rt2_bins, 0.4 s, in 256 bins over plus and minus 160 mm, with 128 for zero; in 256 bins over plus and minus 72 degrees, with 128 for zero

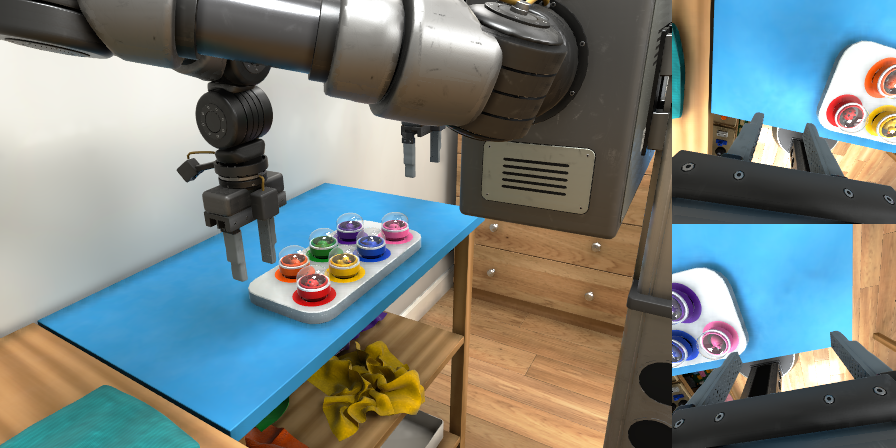R 387 -252 142, 0 0 -100, 0 -100 0, 110. L 390 281 143, 0 0 -100, 0 -100 0, 50. Base. Camera -100 757 475, 54 -75 -39, -82 -57 -6

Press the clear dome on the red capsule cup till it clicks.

0 128 128 128 128 128 128 1 128 131 127 128 128 128 0 128 128 128
